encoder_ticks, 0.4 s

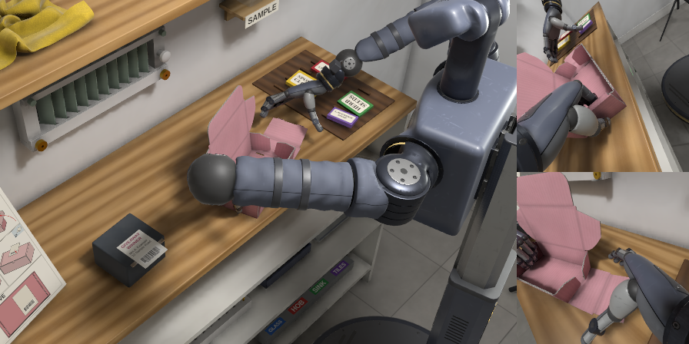R joints 70 68 -105 108 110 -9 14, 477 -183 920, -13 67 -73, 98 20 1, 96, tips 15 -31 111, 21 125 112, 4 125 112, -13 126 109, -29 121 88. L joints 99 35 -137 101 -39 21 108, 452 105 881, 0 0 -100, 2 100 0, 3, tips 13 -37 124, 16 -56 125, 3 -55 125, -13 -54 121, -28 -54 109. Torso joints 758. Base. Camera -165 1223 2268, 33 -63 -70, -87 -50 5
2849,2823,854,3279,3294,1942,2208,96,15,-31,111,21,125,112,4,125,112,-13,126,109,-29,121,88,3173,2446,485,3196,1601,2288,3276,3,13,-37,124,16,-56,125,3,-55,125,-13,-54,121,-28,-54,109,758,0,0,2048

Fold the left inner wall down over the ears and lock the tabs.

2889,2686,716,3264,3384,2141,2246,96,15,-31,111,21,125,112,4,125,113,-13,126,109,-29,122,88,3174,2446,485,3197,1601,2288,3277,0,16,-65,112,19,-37,117,4,-48,122,-12,-51,120,-28,-54,109,758,0,0,2048
